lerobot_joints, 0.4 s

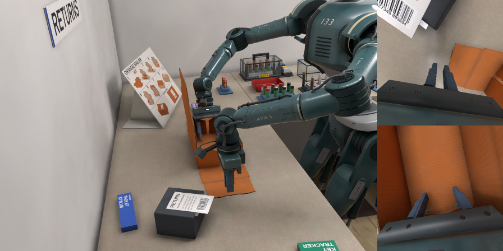R joints 75 30 -104 77 103 -49 -53, 505 -81 18, -1 42 -91, 100 3 1, 61. L joints 79 52 -98 81 86 -72 31, 509 329 61, 1 -1 -100, 1 -100 1, 16. Torso joints 447. Base. Camera 674 1203 681, -6 -90 -43, -99 11 -8
{"right_j1.pos": 75.2, "right_j2.pos": 29.9, "right_j3.pos": -103.8, "right_j4.pos": 77.0, "right_j5.pos": 102.7, "right_j6.pos": -49.5, "right_j7.pos": -53.1, "right_grip.pos": 55, "left_j1.pos": 78.9, "left_j2.pos": 51.5, "left_j3.pos": -98.0, "left_j4.pos": 80.8, "left_j5.pos": 86.1, "left_j6.pos": -72.0, "left_j7.pos": 31.1, "left_grip.pos": 15, "t1.pos": 447.3, "forward.pos": 0.0, "left.pos": 0.0, "turn_left.pos": 0.0}

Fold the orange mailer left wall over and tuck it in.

{"right_j1.pos": 73.7, "right_j2.pos": 29.3, "right_j3.pos": -104.0, "right_j4.pos": 75.6, "right_j5.pos": 102.4, "right_j6.pos": -48.0, "right_j7.pos": -54.1, "right_grip.pos": 55, "left_j1.pos": 73.6, "left_j2.pos": 48.9, "left_j3.pos": -99.3, "left_j4.pos": 77.4, "left_j5.pos": 84.1, "left_j6.pos": -66.3, "left_j7.pos": 31.1, "left_grip.pos": 15, "t1.pos": 446.2, "forward.pos": 0.0, "left.pos": 0.0, "turn_left.pos": 0.0}
